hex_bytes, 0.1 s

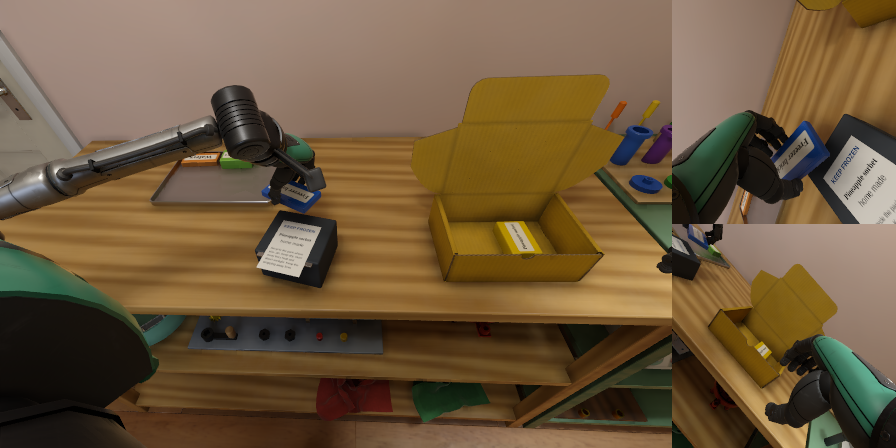R 390 309 183, -2 94 35, -28 -34 90, 55, tips 15 12 124, 21 82 125, 4 82 126, -13 82 122, -27 85 109. L -101 351 446, -29 94 20, -56 1 -83, 51, tips 15 -12 125, 21 -78 125, 4 -78 126, -13 -71 121, -28 -90 109. Base. Head 27 41. Camera 1341, -3 71 70, 100 4 0

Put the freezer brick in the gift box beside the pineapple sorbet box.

8008008008008008006DA8008008008008008008008008008008008008008008008FE78779B8488038D19E6800800800800800800800800800800800800800800800800800800800800
